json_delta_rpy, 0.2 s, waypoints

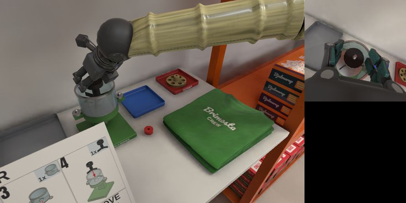R 860 61 239, 67 24 -71, 34 -94 0, 72. Base. Camera 314 109 558, 71 -32 -63, -43 -90 -2

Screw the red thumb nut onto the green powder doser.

{"arm": {"position": {"x": -7.5, "y": -2.5, "z": 13.8}, "rotation": {"roll": 0.0, "pitch": 0.1, "yaw": 0.0}}, "base": {"forward": 0.1, "left": 0.0, "turn_left": 0.0}}
